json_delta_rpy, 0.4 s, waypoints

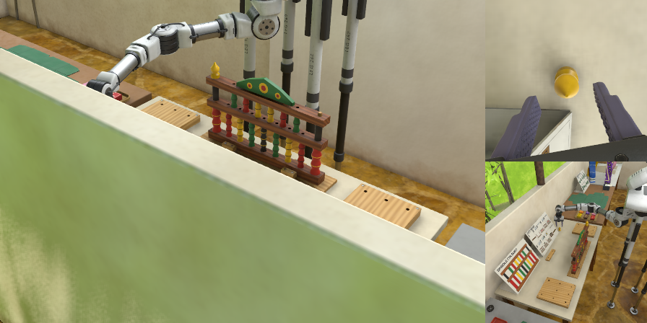R 902 -116 71, 0 0 -100, -96 -27 0, 54. Base. Camera 1877 1232 1139, -64 -52 -57, -63 78 0

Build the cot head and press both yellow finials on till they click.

{"arm": {"position": {"x": -0.6, "y": 1.1, "z": -12.1}, "rotation": {"roll": -0.1, "pitch": -0.2, "yaw": 0.0}}}
